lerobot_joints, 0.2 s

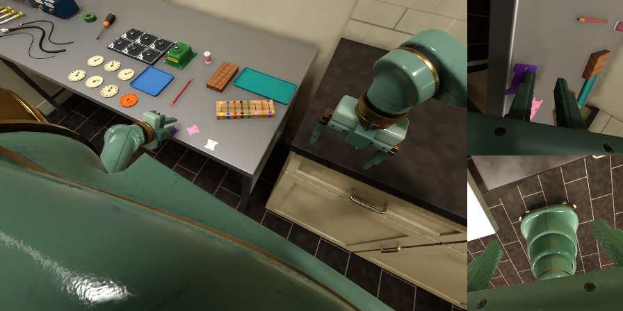R joints 101 19 -107 104 -112 89 -123, 405 -47 219, 0 0 -100, 0 -100 0, 110. L joints -22 7 33 108 61 -51 67, 345 454 27, 80 6 -60, 60 5 80, 24. Torso joints 438. Camera 91 35 606, 40 25 -88, 53 -85 0
{"right_j1.pos": 101.4, "right_j2.pos": 19.5, "right_j3.pos": -107.1, "right_j4.pos": 104.1, "right_j5.pos": -111.7, "right_j6.pos": 88.5, "right_j7.pos": -123.1, "right_grip.pos": 100, "left_j1.pos": -22.1, "left_j2.pos": 7.3, "left_j3.pos": 33.2, "left_j4.pos": 108.3, "left_j5.pos": 61.1, "left_j6.pos": -50.6, "left_j7.pos": 66.8, "left_grip.pos": 22, "t1.pos": 437.7}

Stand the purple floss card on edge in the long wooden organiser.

{"right_j1.pos": 101.3, "right_j2.pos": 19.3, "right_j3.pos": -107.1, "right_j4.pos": 103.8, "right_j5.pos": -111.6, "right_j6.pos": 88.5, "right_j7.pos": -123.3, "right_grip.pos": 100, "left_j1.pos": -21.2, "left_j2.pos": 7.4, "left_j3.pos": 32.6, "left_j4.pos": 106.2, "left_j5.pos": 60.9, "left_j6.pos": -49.4, "left_j7.pos": 65.5, "left_grip.pos": 22, "t1.pos": 437.6}
